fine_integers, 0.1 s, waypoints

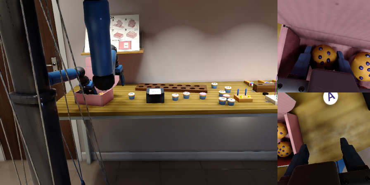R 431 -113 150, 29 0 -96, -1 -100 -1, 68. L 496 128 38, 53 0 -85, -1 -100 -1, 50. Base. Camera -706 -663 493, 89 32 -31, 32 -95 -4
43108,-11330,15036,-31041,190,-4617,6802,49595,12837,3765,-30177,215,-8677,5018,0,0,0

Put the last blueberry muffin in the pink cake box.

43297,-11265,15036,-31076,211,-4718,6862,49595,12837,3365,-30207,312,-8659,6818,0,-25,0
